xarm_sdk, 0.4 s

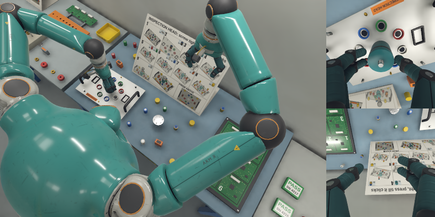R 472 -143 321, 0 0 -100, 0 100 0, 66, tips 0 -42 146, 12 41 147, -12 41 146. L 315 222 71, 0 0 -100, 38 92 0, 53, tips 0 36 145, 12 -35 146, -12 -35 146. Base. Camera 36 -278 897, 36 24 -90, 59 -81 2
right.set_servo_cartesian([471.7, -142.6, 320.8, -180.0, 0.0, 180.0])
right.set_gripper_position(443)
right.move_thumb(0.0, -42.1, 145.6)
right.move_index(11.5, 40.7, 146.7)
right.move_middle(-11.5, 40.8, 146.4)
left.set_servo_cartesian([314.6, 222.2, 71.1, -179.9, 0.0, 157.4])
left.set_gripper_position(359)
left.move_thumb(0.0, 35.6, 145.0)
left.move_index(11.5, -34.7, 146.3)
left.move_middle(-11.5, -34.8, 146.3)
base.move(0.0, 0.0, 0.0)

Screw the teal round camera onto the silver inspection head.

right.set_servo_cartesian([471.5, -142.6, 321.0, -180.0, 0.0, 180.0])
right.move_thumb(0.0, -42.4, 145.6)
right.move_index(11.5, 41.1, 146.8)
right.move_middle(-11.5, 40.6, 146.8)
left.set_servo_cartesian([314.5, 222.6, 70.8, -180.1, -0.5, 174.4])
left.set_gripper_position(182)
left.move_thumb(0.0, 20.6, 142.3)
left.move_index(11.5, -22.3, 144.5)
left.move_middle(-11.5, -22.4, 144.5)
